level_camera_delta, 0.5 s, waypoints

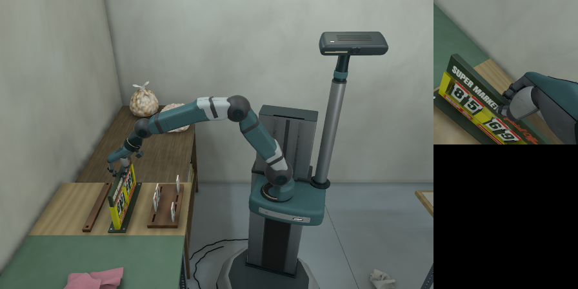R -399 787 1064, -3 100 0, -100 -3 -2, 7, tips 16 35 124, 20 58 125, 4 58 125. Base. Camera 1803, -1 52 85, 100 1 0

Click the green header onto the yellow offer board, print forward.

R500511500500500500493t504535482i499477489m501488494 B500500500
